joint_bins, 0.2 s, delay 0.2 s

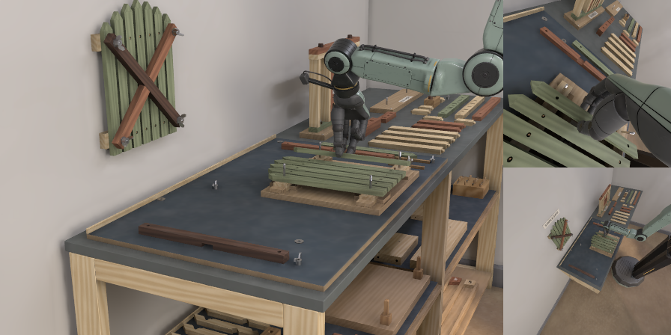R joints -1 9 91 -22 -101 89, 536 -50 81, 0 26 -97, -4 -97 -26, 24, tips 19 33 149, 31 76 150, 8 76 150, -13 51 68. Torso joints 836. Base. Camera -33 1626 580, 43 -86 -29, -90 -44 -2

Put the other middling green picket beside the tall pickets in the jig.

128 128 127 128 130 128 20 128 128 128 128 128 128 128 128 128 128 128 128 128 128 128 128
